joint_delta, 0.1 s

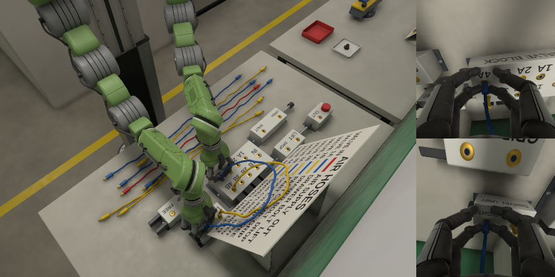R joints 4 42 -1 65 138 117 37, 686 -252 67, 19 -6 -98, -15 98 -9, 20, tips 18 -20 147, 18 16 144, -18 12 143, -18 -12 144. L joints -32 30 25 49 134 117 74, 599 -87 68, 19 1 -98, 12 99 4, 19, tips 18 19 146, 18 -16 145, -18 -12 143, -18 12 143. Torso joints 752. Base. Camera 903 -414 939, -41 38 -83, 69 72 -1

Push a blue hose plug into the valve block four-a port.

R499495501507502496504516t500500500i500516505m500486493r500513493 L499498500502500497502508t500500500i500493503m500513495r500487495 B500500500
